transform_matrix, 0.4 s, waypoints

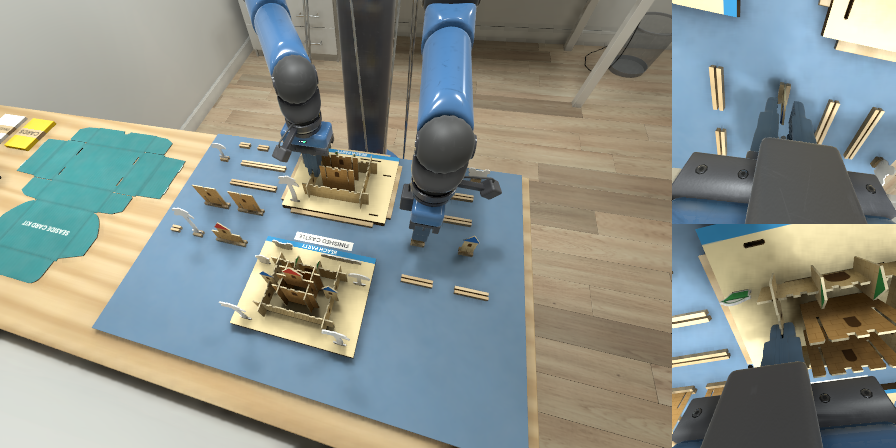R 420 0 885, 0 0 -100, 0 100 0, 2. L 533 254 888, 0 0 -100, -100 0 0, 16. Base. Camera 858 225 1421, -48 -22 -85, -27 96 -9
right matrix: -1.000 0.003 0.004 0.420 0.003 1.000 0.001 0.000 -0.004 0.001 -1.000 0.885; gripper: 0.002
left matrix: -0.002 -1.000 0.001 0.533 -1.000 0.002 -0.001 0.254 0.001 -0.001 -1.000 0.888; gripper: 0.016
base: 0.000 0.000 0.000

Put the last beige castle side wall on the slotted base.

right matrix: -1.000 0.003 0.003 0.420 0.003 1.000 0.001 0.000 -0.003 0.001 -1.000 0.874; gripper: 0.000
left matrix: -0.002 -1.000 0.000 0.533 -1.000 0.002 0.000 0.254 0.000 0.000 -1.000 0.888
